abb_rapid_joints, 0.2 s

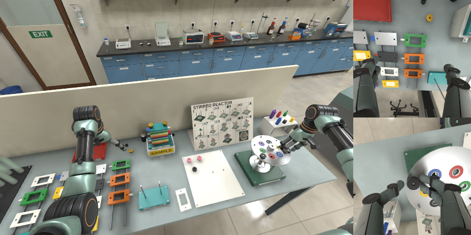R joints 16 60 64 56 -93 -106, 431 -657 191, 0 0 -100, 10 99 0, 31, tips 0 -25 146, 12 23 146, -12 24 146. L joints 39 -2 73 -2 -112 91, 603 217 203, 0 0 -100, 0 -100 0, 126, tips 0 75 145, 12 -74 147, -12 -74 147. Torso joints 813. Base. Head -12 42. Camera 136 -20 795, 72 -16 -67, -21 -98 0
T_ROB_R: MoveAbsJ [16.4,59.9,64.3,56.4,-92.6,-106.1], vmax, fine, tool0;
T_ROB_R: g_MoveTo 31.1;
T_ROB_R: Set_thumb [0.0,-24.7,145.7];
T_ROB_R: Set_index [11.5,23.4,146.3];
T_ROB_R: Set_middle [-11.5,23.6,146.4];
T_ROB_L: MoveAbsJ [39.2,-2.4,73.0,-1.8,-111.8,90.8], vmax, fine, tool0;
T_ROB_L: g_MoveTo 126.1;
T_ROB_L: Set_thumb [0.0,75.1,145.4];
T_ROB_L: Set_index [11.5,-74.1,146.5];
T_ROB_L: Set_middle [-11.5,-74.1,146.5];
Set_torso [812.9];
Set_base [0.0,0.0,0.0];
Set_head [-12.4,42.2];

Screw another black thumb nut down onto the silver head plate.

T_ROB_R: MoveAbsJ [16.6,59.5,64.4,55.5,-92.7,-135.4], vmax, fine, tool0;
T_ROB_R: g_MoveTo 28.1;
T_ROB_R: Set_thumb [0.0,-21.7,145.7];
T_ROB_R: Set_index [11.5,21.4,146.3];
T_ROB_R: Set_middle [-11.5,21.6,146.4];
Set_base [0.0,-0.2,0.0];
